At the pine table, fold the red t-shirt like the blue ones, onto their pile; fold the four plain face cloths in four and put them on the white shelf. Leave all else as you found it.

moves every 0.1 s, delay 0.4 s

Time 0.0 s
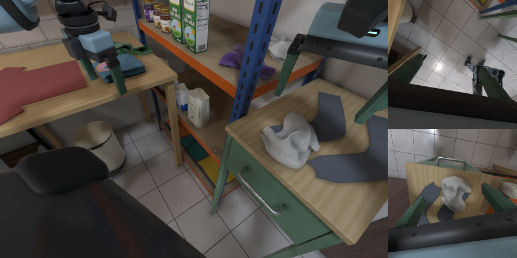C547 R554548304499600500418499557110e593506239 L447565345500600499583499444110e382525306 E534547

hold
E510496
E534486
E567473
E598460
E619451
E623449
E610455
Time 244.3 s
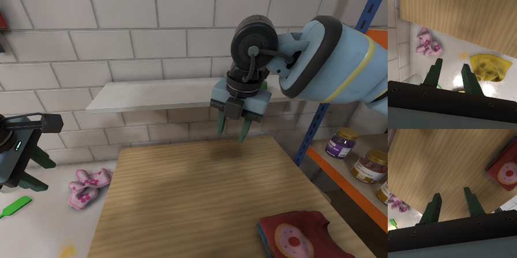C534 R527568336497599514587509451045e599534304 L425575309494595529517530406039e370553253 E491534

B498503514
B499502512
R501500500 B499502508
hold
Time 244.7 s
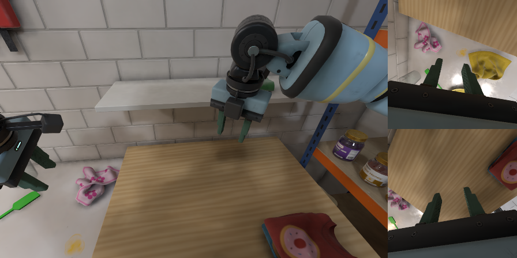C534 R527568336497599514587509451045e599534304 L425575309494595529517530406039e370553254 E491534

hold
hold
hold
hold
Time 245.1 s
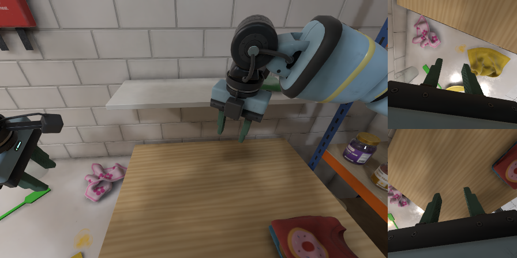C534 R527568336497599514587509451045e599534304 L425575309494595529517530406039e370553253 E491534

hold
hold
hold
hold
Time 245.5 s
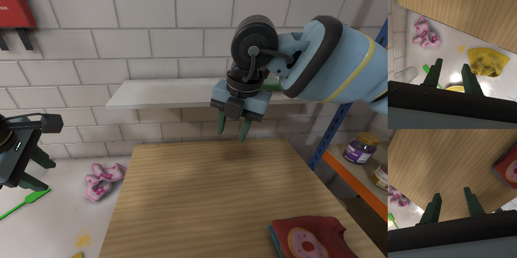C534 R527568336497599514587509451045e599534304 L425575309494595529517530406039e370553253 E491534

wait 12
B499500500
B491503504
B476507510
B462511516
B454513519
B454512519
B464510515
B478506509
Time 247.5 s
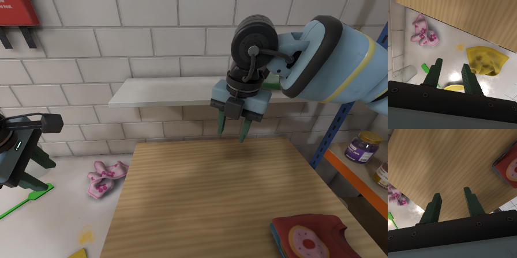C535 R527569336497599514587509451045e598534302 L425575309494596529517529406039e370553251 E491534

B494502507
B502502517
B504504535
B502507548
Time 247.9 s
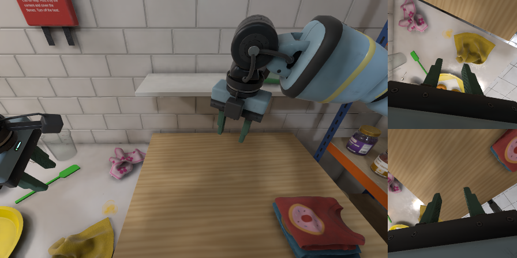C534 R527567336498599515587510451045e598534304 L425575309495595530518530406039e370553252 E491534

B501508550
B500507542
B500504525
hold
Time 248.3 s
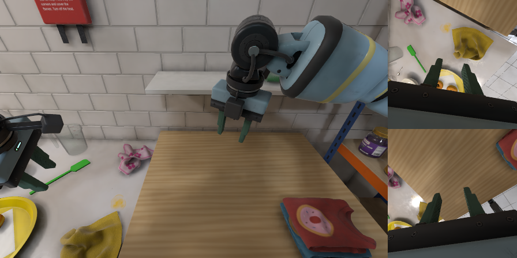C535 R527568336497599514587510451045e598534303 L425575309494596529517530406039e369553252 E491534

B500500501
B499500501
B500500504
B500501506
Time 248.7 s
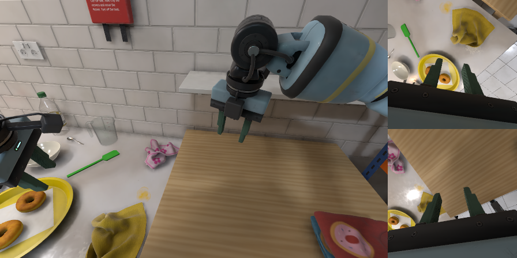C534 R527568336498599514587509451045e599534305 L426575309495595529518530406039e370553252 E491534

B500501508
B500501509
B500501510
B500502511
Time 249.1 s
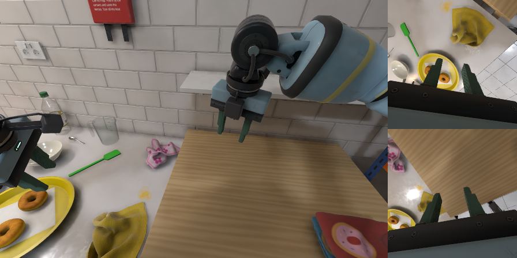C534 R527568336497599514587509451045e598534304 L425575309494595529517530406039e370553252 E491534

B501502512
B501502514
B500502515
B500502515
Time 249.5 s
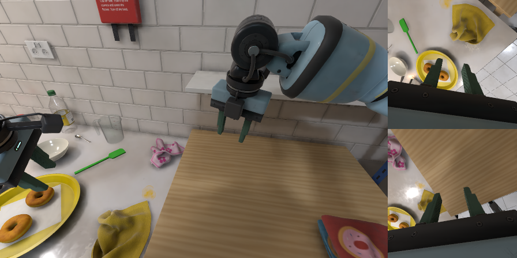C534 R527568336497599514587509451045e599534304 L425575309494595529517530406039e370553253 E491534

B501502516
B501503517
B500503517
B500502517
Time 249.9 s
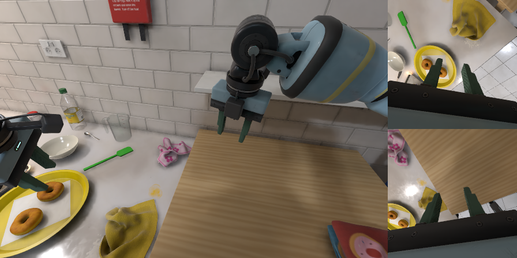C535 R527568336497599514587509451045e599534304 L425575309494595529517530406039e370553253 E491534

B500502517
B501503518
B501503518
B500502517
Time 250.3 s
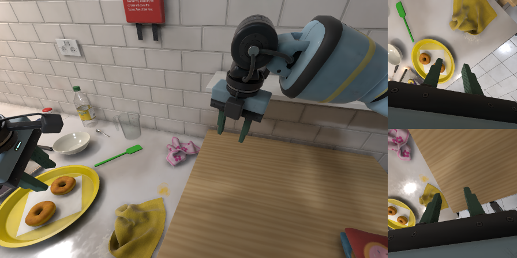C535 R527568336497599514587509451045e599534304 L425575309495595529517530406039e370553252 E491534

B500502517
B500502517
B501503516
B501503515
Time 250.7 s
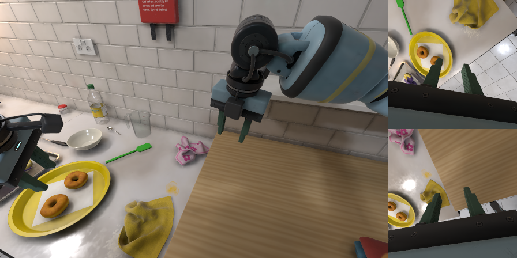C534 R527568336497599514587509451045e599534304 L425575309494595529517530406039e370553253 E491534

B500502514
B500501513
B500502512
B500502511
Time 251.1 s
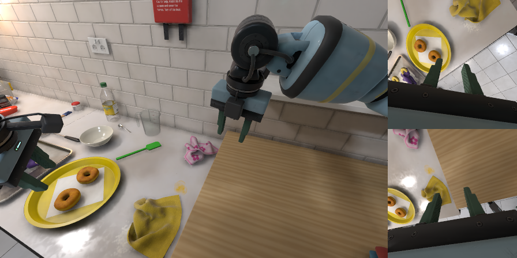C534 R527568336497599514587509451045e598534305 L425575309494595529517530406039e369553252 E491534

B500501510
B501501509
B501501507
B500501505
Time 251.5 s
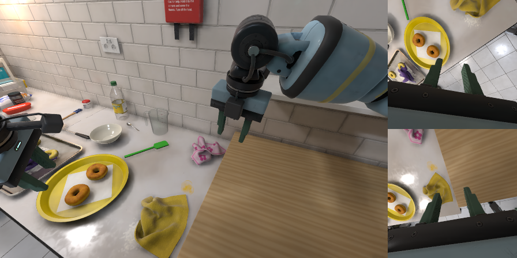C534 R527568336497599514587509451045e598534304 L425575309494595529517530406039e370553253 E491534

B500501504
B500500503
hold
hold
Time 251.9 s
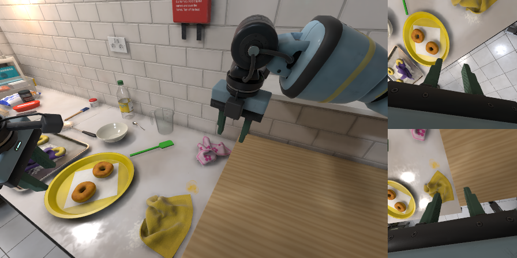C534 R527568336497599514587509451045e598534304 L425575309494595529517530406039e370553253 E491534

hold
hold
hold
hold
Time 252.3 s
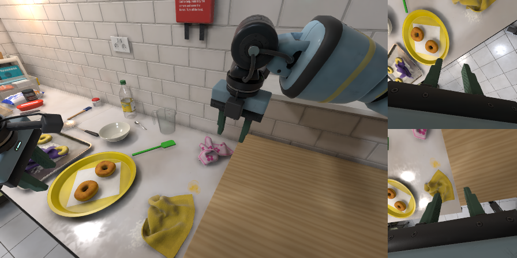C534 R527568336497599514587509451045e599534304 L425575309495595529517530406039e370553253 E491534

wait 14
R500505501e499508503 L500505500e501508503
R500514501499500500500e499520507 L500513501499500500500e501521507
R500522501e498531511 L500521501e501531511
R500524501499500500500e498536512 L500524501499500500500e500535511
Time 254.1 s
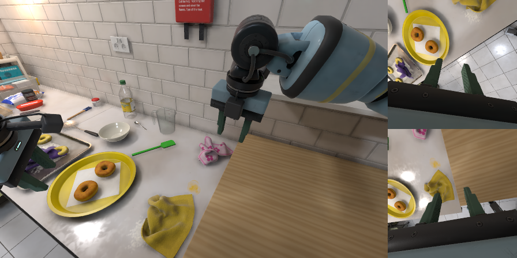C534 R527568336497599514587509451045e599534304 L425575309494595529517530406039e370553253 E491534

R500526500e499537511 L500526500e500537510
R500524500e499534509 L500525500e500534508
R500521500e499530508 L500522500e500530507
R500518499e498527507 L501519500e501527507
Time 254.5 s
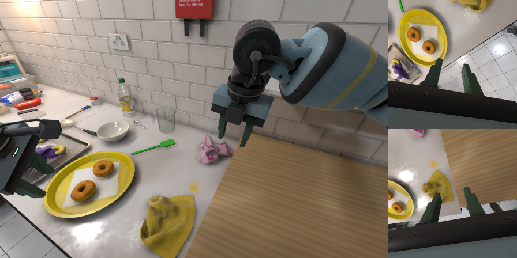C534 R528570332498599513587508451045e599536302 L426576305495596528517528406039e371555251 E491534

R500516499e498523505 L501516500e501523506
R500516500e499522505 L500516499e499520504
R500518500501500500500e499524505 L500517500e498520503
R500517499e498524505 L500517500501500500500e499519503
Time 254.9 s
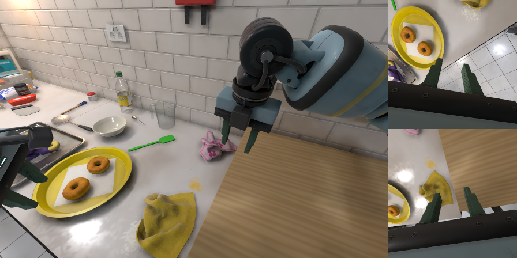C534 R528569327497599513587508451045e599541301 L427576300495596528517528406039e372559250 E491534

R500517500e498523504 L500517500e498518502
R500519500e498525505 L500519499e498520502
R500519500e497527505 L500519500e499521503
R500515500501500500500e497524505 L500516500e499518503
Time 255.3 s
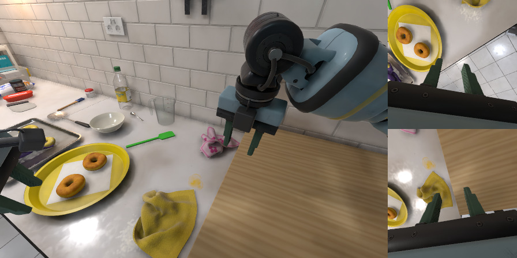C534 R529567323497599513587509451045e599541300 L427574296495596528517528406039e372559248 E491534

R500510500e497519504 L500510500e500513503
Re498510502 L500503500501500500500e500506502
hold
hold
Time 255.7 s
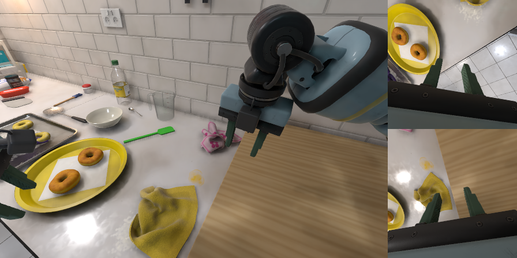C534 R529565320497599514587509451045e599542299 L428572293495596529517529406039e372557246 E491534

hold
hold
R489504507499497500500e493493502 L511505501498496499500e505495508
R477508514498493499500e485485504 L523508502496492498500e508487515
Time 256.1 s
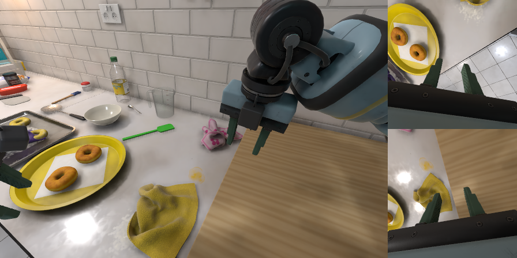C534 R530563319497599515587509451045e598544299 L428569292495595530517530406039e372557246 E491534

R472510517497491498500e480481505 L528510503496491498500e512483519
R472512518497491499500e478482504 L529512503496490498500e513483519
R471513518498491499500e477484504 L530514502496489497500e515483519
R471516518498490499500e473491505 L532515502495489497503e515484519
R472519518497489499500 L532518502495488497500e518486520
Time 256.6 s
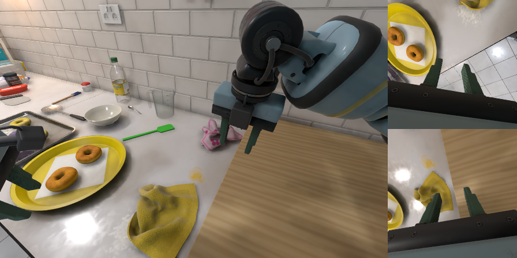C534 R525565322497599513589508455045e595541300 L433572293494596526523527407039e374555250 E491534

R473521517496488499500 L533520502494487496500e520489520
R476524515496488499500 L533522501494487496500e521496520
R479526512497488499500 L533524499494486496500
R485528508498488499500 L531526498494486496500
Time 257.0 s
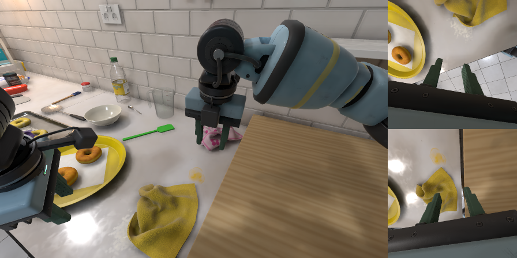C534 R512570330498600508595504468045e584535302 L446577294494598519539520410042e381547258 E491534

R490529505498488499500 L529526498494486496500
R494531504499490499500 L527526497495487497500
R495532503500492500500 L525526496496487497500
R497533502500493500500 L522526496498489498500
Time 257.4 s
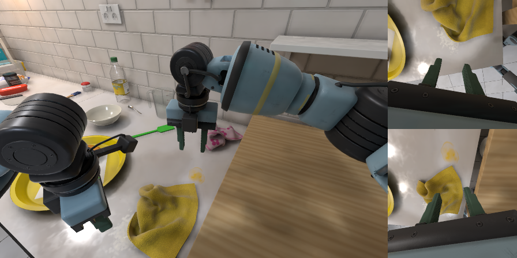C534 R502580337499600502599501486045e571539304 L461587294496600509557510419042e390545267 E491534

R497533501500493500500 L519526497499490499500
R497532501500494500500 L516526497500491500500
R498532501500494500500 L515526497500492500500e511511505
R499531500500494501500 L513525497500492500500
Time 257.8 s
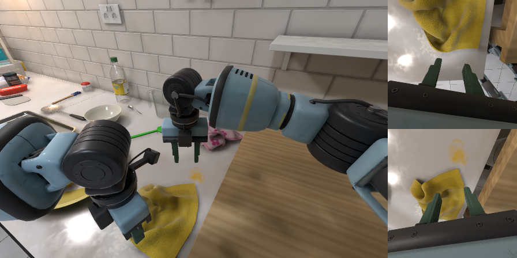C534 R498594338500600500600500501045e567546305 L472598293499600500573501432042e399553274 E491534

R500528500500495501500 L510522497500493499500
R500517500 L506513498501496499500
R499505500
L500500500500500500500
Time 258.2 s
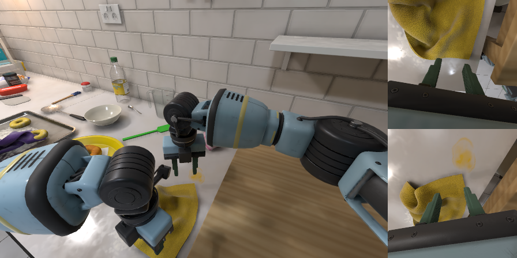C534 R497608339501600500599499511045e566553305 L480610292500600499582500443042e405559277 E491534

hold
L500501500
R501504500 L500504500
R501509500 L500508500
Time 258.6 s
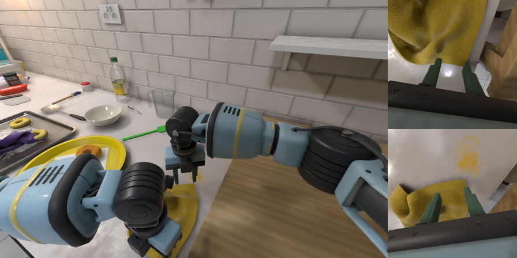C534 R497616339500600500599500516045e566557305 L483616291500600500586500449042e407563277 E491534

R500512500500501500500 L501511500
R500513500 L501513500
R500514500500501500500 L501514499
R500514500 L501513500
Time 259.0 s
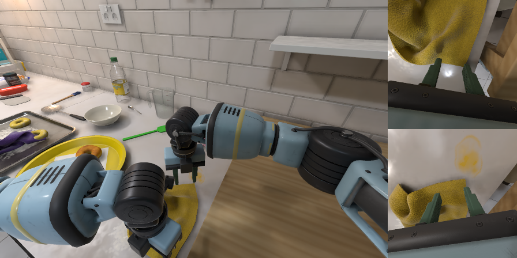C534 R497617339500600500599500516045e566558305 L483617291500600500586500449042e407563277 E491534

R500512500500501500500 L501511500
R501510500 L500510500
R500506500500501500497
L500507500
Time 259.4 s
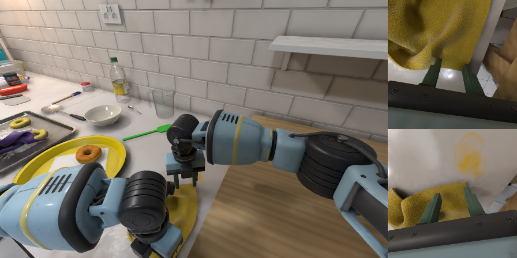C534 R497622339500600500599500514045e566561304 L483622291500600500586500449042e407566277 E491534

hold
R501505500
hold
hold
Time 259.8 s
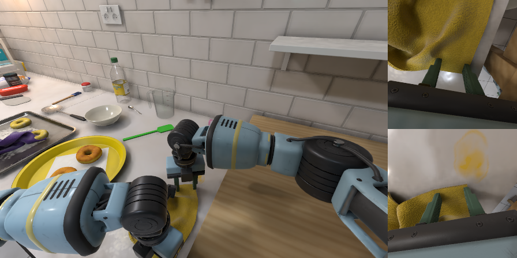C534 R497626339500600500599500513045e566563305 L483624291500600500586500449042e408568277 E491534

R498505500500500499490 L497506501499500500490
R495504500500500499490 L494504503499500500490
R494504499500500500490 L493504504500500500490
R494504499500500500490 L494504504500500500490
R494504499499500500490 L494504503500500500490
R495504499499500500490 L494504503500499500490
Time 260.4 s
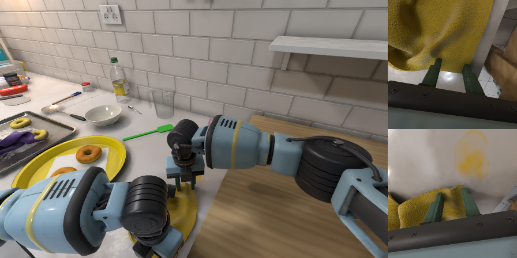C534 R497625339500600500599500513032e565562304 L483624291500600500586500449038e407568277 E491534

R495504499500499500490 L495504503499499501491
R497504499500500499492 L496504502499500501500
R499504500500500500496
R500504500499500500495 L498504501500500500495
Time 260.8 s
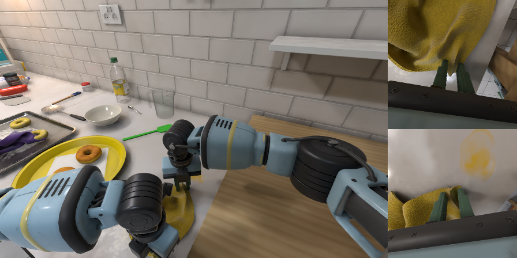C534 R494625339500600500599500513022e563562304 L481624293501600500586499448018e405567276 E491534

L498504501500500500495
hold
hold
hold
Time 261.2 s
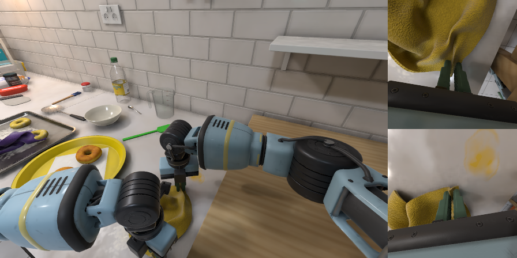C534 R493625339500600501599500513007e561562304 L480624293500600500586500449009e405567275 E491534

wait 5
R500502500 L498502501
R500497501500500500500e500495499 L498497501e500503497
R500489501e499488498 L499489501e501502495
R500480501501500500500e499483497 L500481501501500500500e502497494
R499473500e499479497 L500475500e503492494
R499472500e499477497 L500473500e503488495
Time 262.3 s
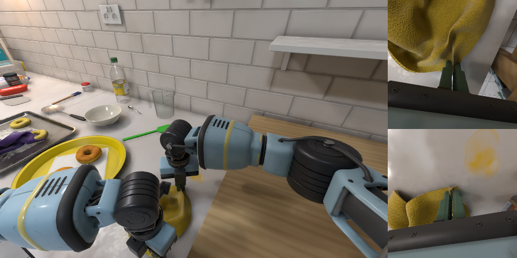C534 R493625339500600500599500513004e561562304 L480624293500600500586499449005e405567275 E491534

R500477500e498480496 L500477501e503487495
R500479500e498480496 L500479501500500500500e503486495
R500478501e498478496 L500479500e503485495
R500481500e498479496 L500481500e502484495
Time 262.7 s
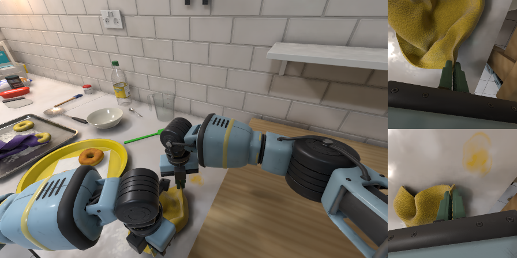C534 R493624341500600501599500513004e561562305 L479623295500600501586500449005e405573275 E491534

R500481500501500500500e498480495 L500481500e503484495
R500480500e498479494 L500480500501500500500e503484494
R500479500e497478494 L500479500e503483493
R500481500e496478493 L500480500e504483493
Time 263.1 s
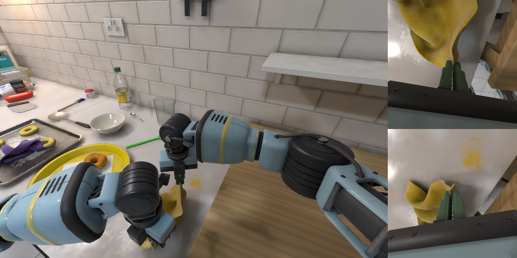C534 R492623344500600501599500513004e559562306 L479623299500600501586500449005e405576275 E491534

R500482500e495479492 L500482500e504484492
R500484499e494480491 L500484499499500500500e505486490
R500489499499499500500e492482489 L500488498e505487488
R500496499e491488489 L500495498499500500500e505494489
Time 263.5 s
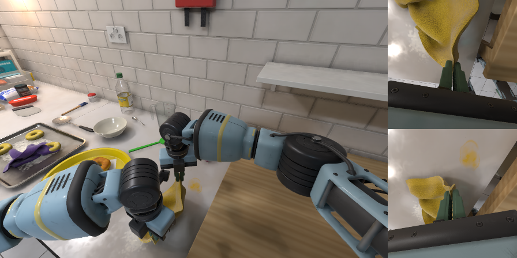C534 R492624348500600502599500513004e558563308 L478624303500600502586501449005e406579277 E491534

R500504498499500500500 L500502499e504504493
L500503499
L500500500500500500500
hold
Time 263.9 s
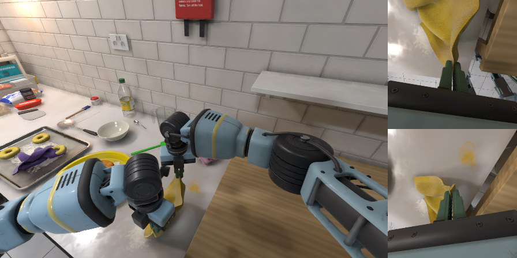C534 R491628354500600501599500513004e554565310 L477627309500600501586500449005e407583279 E491534

hold
hold
hold
hold
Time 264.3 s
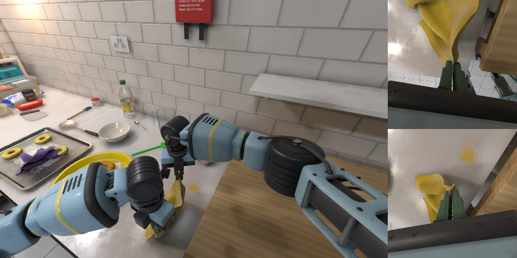C534 R491631355500600500599500513004e553567310 L477630310500600500586500449005e407586278 E491534

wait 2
R500492500 L500492500
R501484500499501499500 L500485500e498487505
R502480499499502499500 L500482500500501500500e496479507
R502481499500502500500 L499482499e497482505
R503481499500504500500 L498482499500501500500e497487503
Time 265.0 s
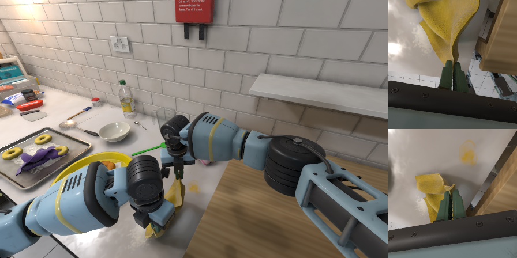C534 R491631355500600500599500513004e553567310 L477630310500600500586500449005e407586279 E491534

R503482498500505500500 L497482499500502500500e496484504
R504483497500507500500 L496482499500503500500e494479504
R506481497500508500500 L496482498500504500500e495481503
R507482497499509500500 L496482498500505500500
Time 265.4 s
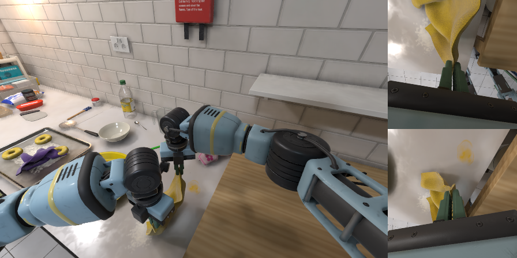C534 R491624355500600500599500511004e554563311 L477623310500600500586500448005e406580281 E491534

R508484495499510500500 L495483498499506500500
R509482495500512500500 L494482499500506500500e494484501
R510483493500513500500 L494483498500507500500e492478500
R510484492500514500500 L493484498500508500500e493481499
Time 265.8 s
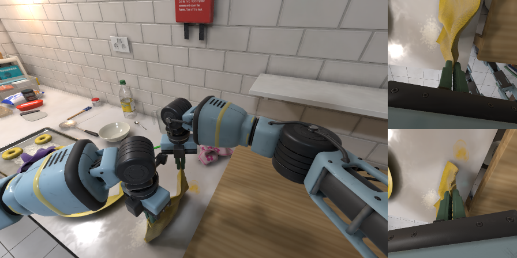C534 R493617354500600500600500503004e557559312 L476616309500600500584500445005e404572282 E491534

R511483492500515500500 L493483499500509500500
R512485490500516500500 L492484500500510500500
R512484489500516500500 L492484500500510500500
R512485488499517500500 L493485501500510501500e494485498
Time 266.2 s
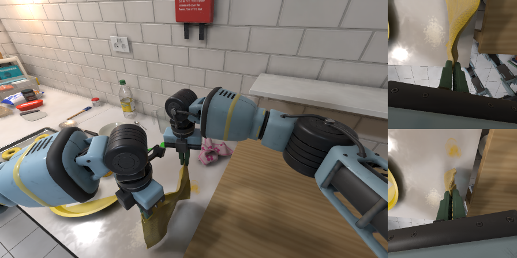C534 R497608351500600499599500484004e563556312 L473608308500600500578500437005e401565282 E491534

R513485487499518500500 L493486501500511501500e494479498
R513486486500518500500 L492486502499511500500e494483497
R513487485500518500500 L492486503499512500500
R511487485500518500500 L493487503500512500500
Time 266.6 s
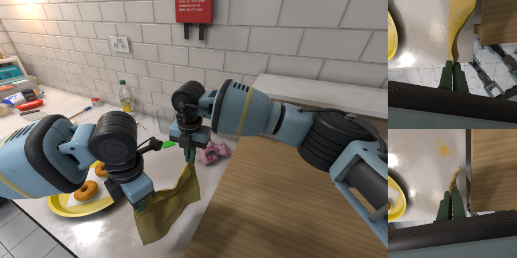C534 R502601347500600500593500462004e570553312 L470601308500600500568500427004e399561281 E491534

R511488485499518500500 L494488503500511500500
R511488484499518500500 L494488504500511500500
R510489484500517500500 L495489505500512500500e497487498
R509490484500516500500 L495490505500511501500e497482497
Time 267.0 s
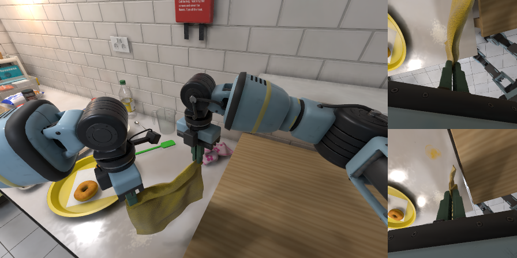C534 R507595341500600500579500439004e578550312 L466595309500600499555500416004e396554280 E491534

R508491484500516500500 L496491505500510501500e499486498
R507491485500515500500 L497492505500510500500
R506494486499514499500e509490497 L498493505500510500500
R506494487499512500500e510484496 L498493505501508500500
